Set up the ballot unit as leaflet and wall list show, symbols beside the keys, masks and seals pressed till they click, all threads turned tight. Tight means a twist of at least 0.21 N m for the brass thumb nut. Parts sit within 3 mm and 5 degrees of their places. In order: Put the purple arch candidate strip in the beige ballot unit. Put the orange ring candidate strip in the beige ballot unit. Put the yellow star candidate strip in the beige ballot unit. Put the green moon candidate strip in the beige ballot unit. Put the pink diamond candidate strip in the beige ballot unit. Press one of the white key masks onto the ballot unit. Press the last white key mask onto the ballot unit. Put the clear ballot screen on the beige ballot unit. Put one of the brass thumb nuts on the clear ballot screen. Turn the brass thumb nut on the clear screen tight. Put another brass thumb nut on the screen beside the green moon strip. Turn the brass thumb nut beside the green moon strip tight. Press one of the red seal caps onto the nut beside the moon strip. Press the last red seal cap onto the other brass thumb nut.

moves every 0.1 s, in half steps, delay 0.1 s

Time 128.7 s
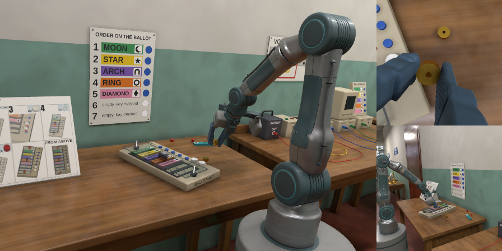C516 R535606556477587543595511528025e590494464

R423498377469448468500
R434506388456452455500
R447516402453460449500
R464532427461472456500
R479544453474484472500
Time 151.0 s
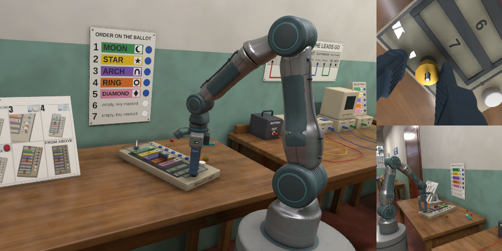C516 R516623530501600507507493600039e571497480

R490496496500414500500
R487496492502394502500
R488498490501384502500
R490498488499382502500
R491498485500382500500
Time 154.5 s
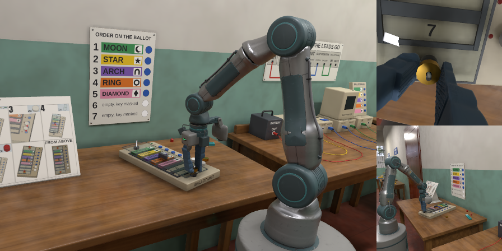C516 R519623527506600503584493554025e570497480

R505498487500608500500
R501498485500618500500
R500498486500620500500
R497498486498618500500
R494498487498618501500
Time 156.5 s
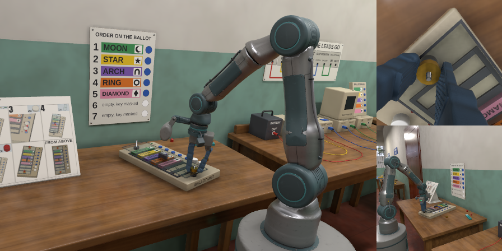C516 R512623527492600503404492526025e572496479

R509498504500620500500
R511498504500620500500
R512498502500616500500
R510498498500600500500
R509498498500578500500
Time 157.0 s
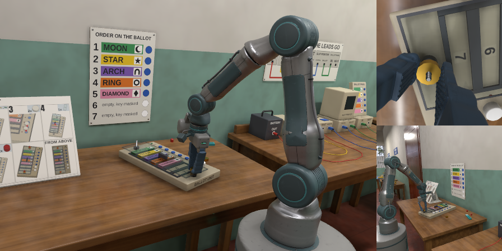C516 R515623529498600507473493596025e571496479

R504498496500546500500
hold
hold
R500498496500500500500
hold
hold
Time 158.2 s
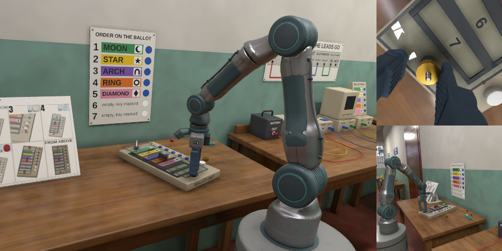C516 R516623529501600507511493599039e571496479

R496498502500478500500
R494498503500454500500
R492498498500426500500
R488498495500402500500
R487498491500388500500
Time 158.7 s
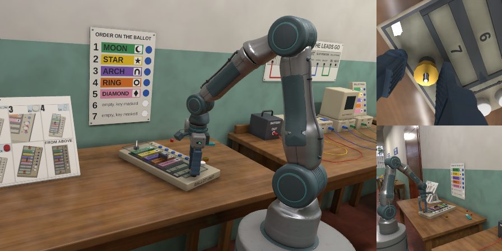C516 R515623530499600507481493598039e571497480

R489496489500384500500
R493496486499382502500
R493498484500382503500
R496498483499382503500
R500498483500382500500
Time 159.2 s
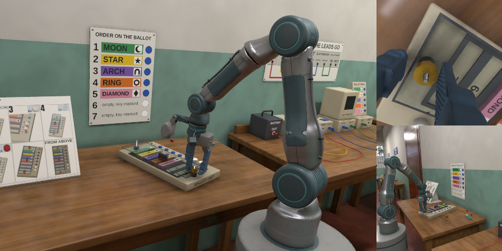C516 R512623527493600504407492536039e572496479

R503498483500382500500
R507498482498384500500
R510498484498384500500
R513498486499382502500
R516498489499382502500
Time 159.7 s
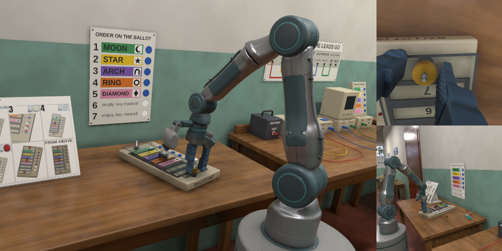C516 R512623523493600496421492440039e572496479

R516498491500382500500
R518498495500382500500
R518498499500382500500
R520496502500384500500
R518498504500384500500
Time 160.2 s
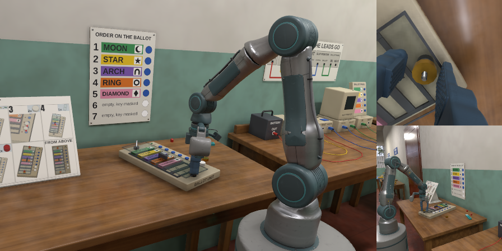C516 R516623522499600492522492403039e571497480

R516498508501382498500
R515498511501382498500
R511498512501382501500
R508498514501384502500
R505498515500384500500
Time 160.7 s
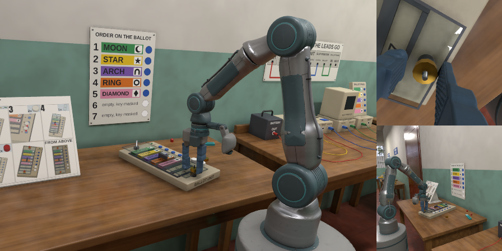C516 R520623524506600495595493469039e571497480

R500498516502382500500
R498498514502392500500
R498496512502410500500
R497496507500438500500
R495498501500466500500
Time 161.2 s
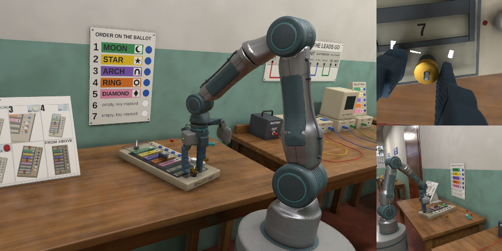C516 R519623528507600503583493555039e570497480

R495500496502486501461
hold
hold
hold
hold
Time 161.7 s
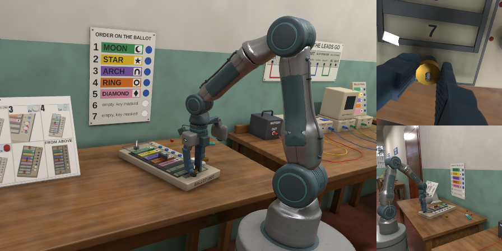C516 R518623528506600504577493564025e570497480

hold
R501498496499516502500
R504498493499542502500
R505498491500572500500
R504498486500596500500
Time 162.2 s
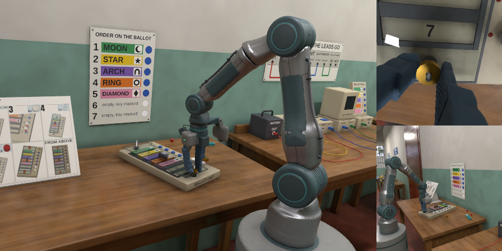C516 R518623528506600503584493554025e570497480

R502498486498612499500
R500498484498618499500
R499498484498618500500
R496498486500616500500
R493498488500614500500
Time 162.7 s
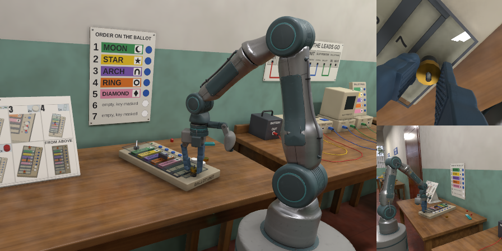C516 R519623525506600496594493466025e570497481

R493498488498614501500
R490498490499614501500
R490498493499616502500
R489498495498616499500
R490498498498616500500
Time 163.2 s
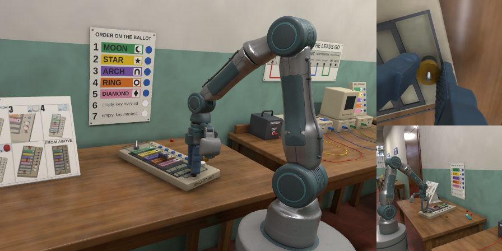C516 R516623523499600492511492401025e571497480

R490498500498614500500
R490498502500614502500
R493498503500606500500
R495498503498588501500
R499498501499560501500
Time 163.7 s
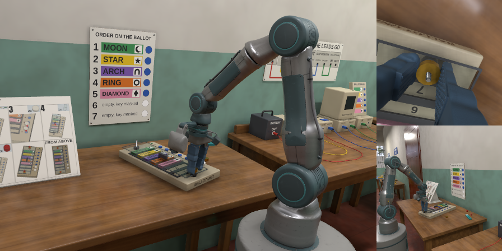C516 R513623524493600496425492435025e572496480

R500498497499530502500
hold
hold
R501498498500528500500
R499498502500560500500
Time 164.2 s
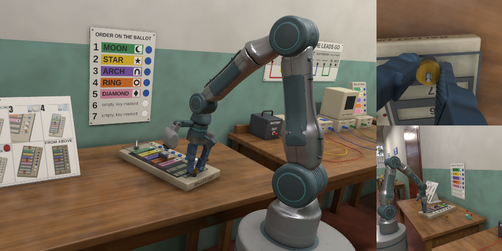C516 R513623524492600497413492451025e572496479

R499498506499594502500
R501498509499610502500
R503498509500604500500
R504498506500584500500
R505498505500550502500
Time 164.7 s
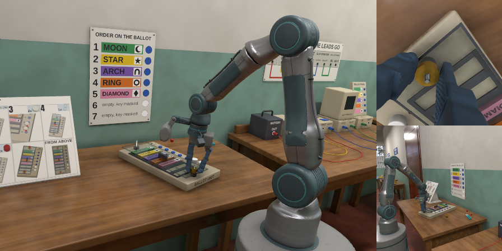C516 R512623526492600502402492521027e572496479

hold
hold
hold
R505498502502520499500
R506498504502538499500
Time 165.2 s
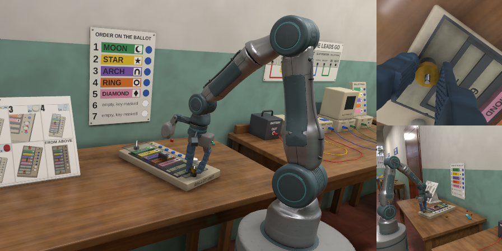C516 R512623527492600504410492542026e572496479

R508498503500548500500
R507498503500546500500
R507498502500530500500
hold
hold
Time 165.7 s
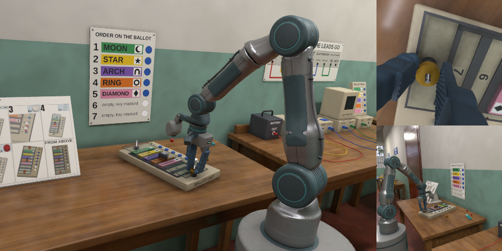C516 R513623528495600506428492569025e572496479

R503498497500504500500
hold
hold
hold
R503498497500502500511
hold
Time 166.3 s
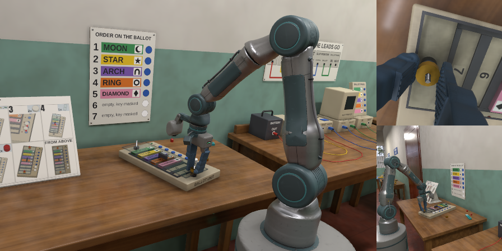C516 R513623528495600506429492570025e572496479

hold
hold
R503496497
R501494499
R501488499
R503478500
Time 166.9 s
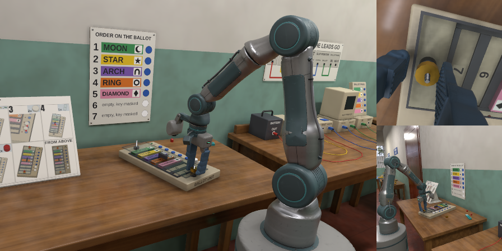C516 R513623528495600506430492571036e572496479

R503458506504498504505
R503434514510496513500
R505428534523486523500
R509448558539472532500
R514474583550458527500
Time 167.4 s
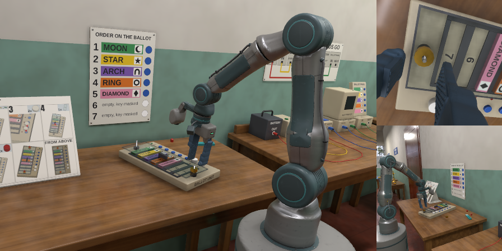C516 R513612531486598513428481567041e581494472

R519490596554448515500
R522498604550442494500
R528508608542440478500
R529514608530436464500
R532522603520436458500
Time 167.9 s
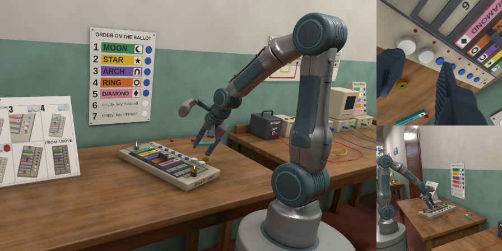C516 R517609555467586539410459516041e584494471

R532528594506436456500
R530534583492438454500
R525540567474440457500
R523548551460444459500
R519552535458456469500
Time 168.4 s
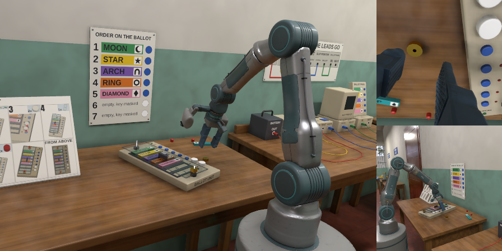C516 R524617578481595524408491462041e573500494

R512554520467472481500
R508546507480486490500
R503532499492496494500
R501516498
hold
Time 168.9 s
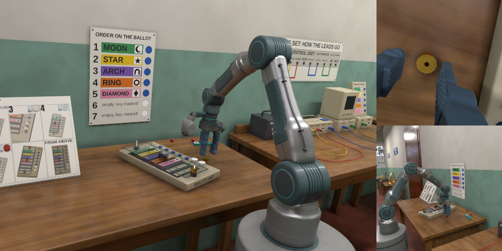C516 R527630583495600497418494443041e565511515

hold
hold
R501498498500492500493
R501500498500482500500
R501500498500474500500
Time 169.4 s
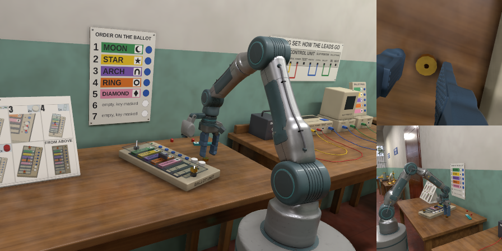C516 R527630583495600497420494441041e565511515

R502502497502470501500
R503508497502472501500
R503516497500480500500
R500520497500490500500
R500520497500496500500
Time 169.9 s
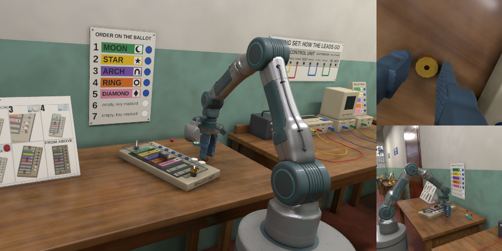C516 R527633583496600496434494425034e564512516

R502516496
R502510499
hold
hold
R502498499500500500465
hold
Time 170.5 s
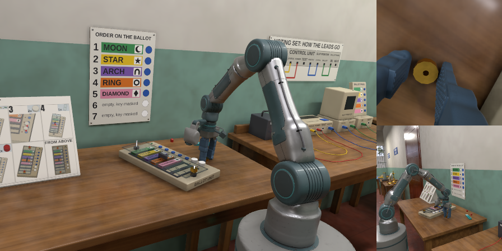C516 R527636583496600496435494424034e564513518

hold
hold
R500496497
R500490497
R502482499
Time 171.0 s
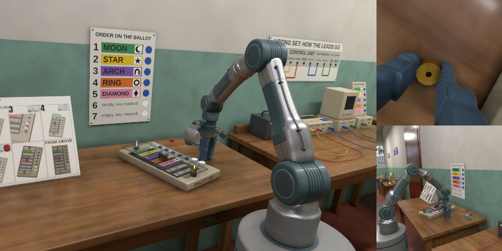C516 R527636583496600496435494424025e564513518

R502470499
R502464499
R500464497
R500472500
R502484499
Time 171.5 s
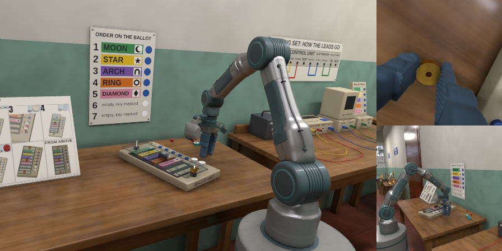C516 R527629582496600496435494424025e565510514

hold
hold
hold
R499486498501500502500
R497472500505496503500
R484452503521480509500
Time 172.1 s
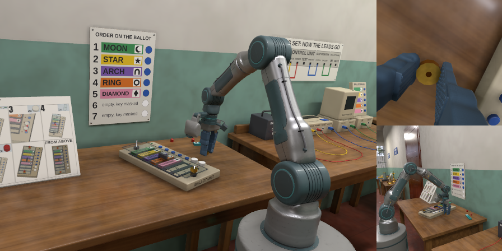C516 R527628582496600496435494424025e566510514

R469438503536460512500
R456440501543444510500
R450452503542434506500
R445466505538428501500
R442470502535426497500
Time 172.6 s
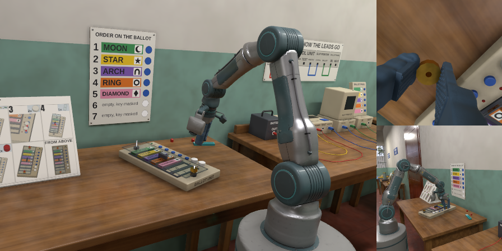C516 R519615583485597520466514407025e569503500

R437472499533426492500
R436476498530424487500
R434480499526424483500
R435482498522424479500
R432484496519424475500
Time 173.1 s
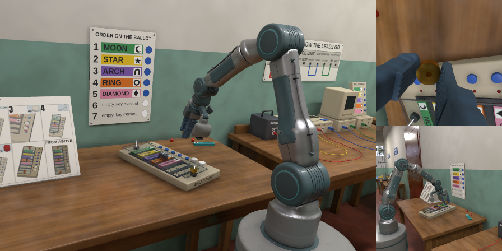C516 R503609584475591533531539413025e567502496

R433486496517424475500
R432490496515424474500
R435490497514424472500
R435490496510424470500
R435492494506424469500
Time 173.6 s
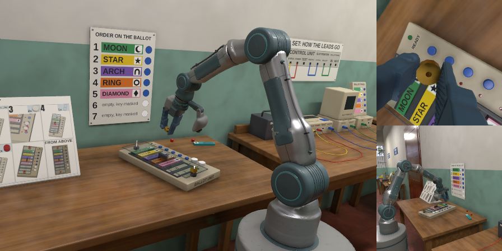C516 R486607583476592529584535460025e558505500

R436494494503424469500
R438496495499426467500
R439498494492428464500
R442502496487432463500
R444508494485440466500
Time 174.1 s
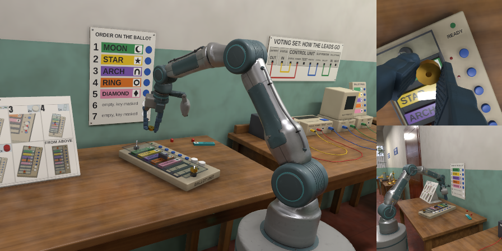C516 R470606582488598517597508523025e544516508

R449514494486450474500
R458528495489466481500
R472540497493480489500
R487538498
R498522499
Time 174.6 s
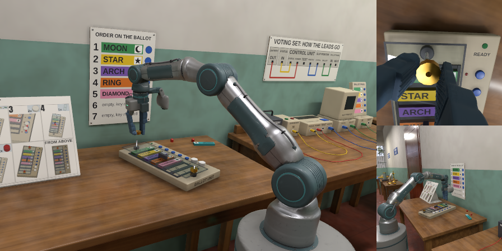C516 R457612581506600505581492558025e526536517

R504506498
R503500500
hold
hold
hold
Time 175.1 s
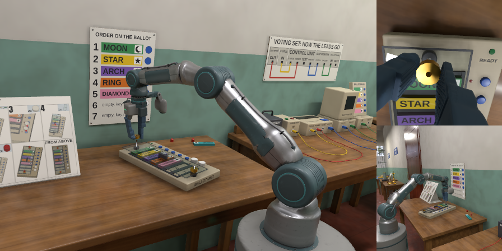C516 R457616581506600505581492559025e525538517

hold
hold
R504494498
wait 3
R503502500
R504506498
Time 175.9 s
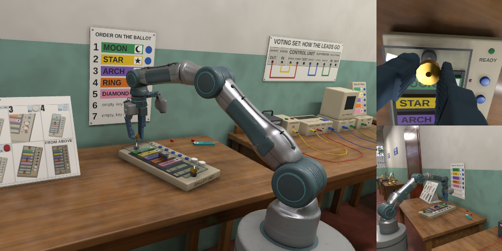C516 R457616581506600505581492559025e526538517

R504510498
R504510498
R503510500
R503506500
R503502500
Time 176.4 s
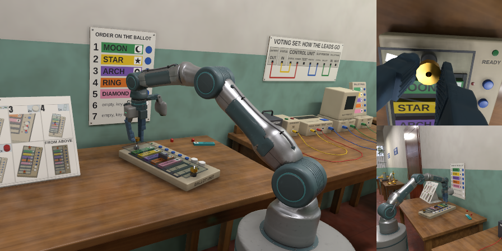C516 R457619581506600505581492559025e525538518

hold
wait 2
R503502500
R503508500
R503514500
R501514498
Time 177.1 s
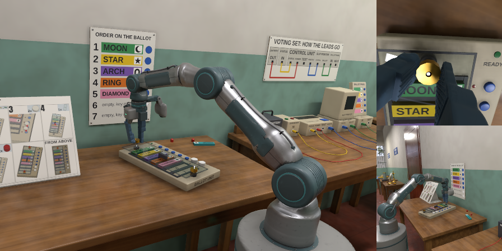C516 R457621581506600505581492559025e525539518

R502510497
R502506497500504500500
R504500495499528502500
R505500493500556500500
R505500489500586500500
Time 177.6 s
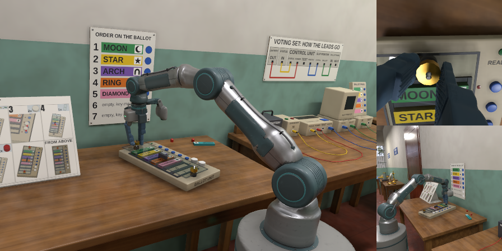C516 R457623580507600504590492543025e525539518

R504500486500606500500
R502500486500618500500
R499500486498620500500
R496500486498620500500
R494500487500620500500
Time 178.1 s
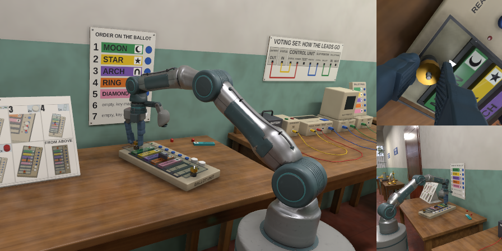C516 R457623577507600497590492458025e524541519

R492500491500620500500
R490500493499620501500
R489500495499618502500
R490500498499618502500
R490500500500620502500
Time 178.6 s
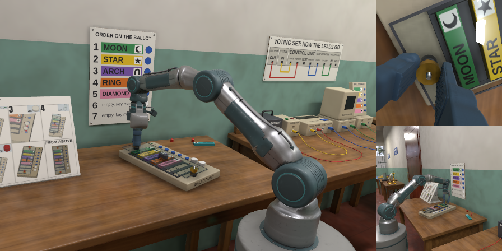C516 R454623576501600492509492401025e525541520

R490500502500620502500
R491500506498620500500
R493500508498620501500
R496500511500620500500
R498500511501620501500
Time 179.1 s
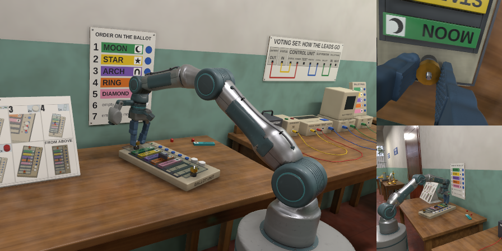C516 R451623577493600494419491442025e526539520

R500500512502620501500
R503500511502618501500
R507500511500618502500
R509500511500620502500
R511500509500620500500
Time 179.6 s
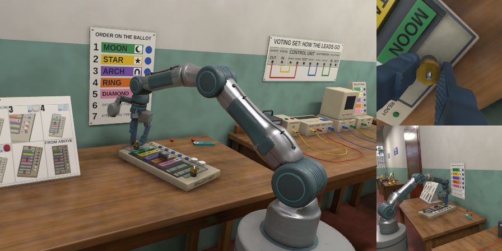C516 R451623581492600503414491550025e527537518

R513500506500618500500
R514500504501618499500
R516500502501616498500
R513500499500602500500
R511500498500580500500
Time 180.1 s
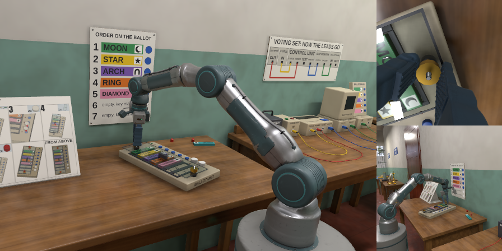C516 R454623583498600508488492599025e526537518

R508500498500546500500
hold
hold
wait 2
R502498498502500500514
hold
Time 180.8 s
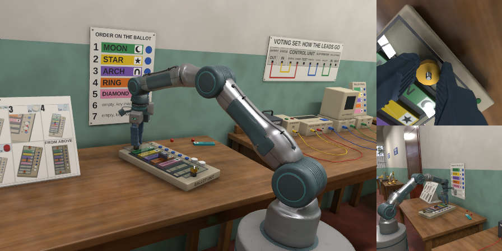C516 R455623582500600508516493598025e526537518

hold
hold
R502496498500498500500
R502496502500496500500
R501496504500488500500
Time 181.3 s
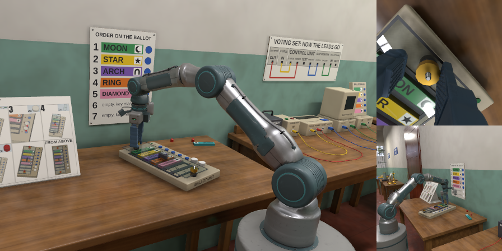C516 R455623583500600508516492598039e526537517

R499496504500468500500
R494496503500442500500
R492496498500414500500
R488496495500394500500
R488496491500384502500
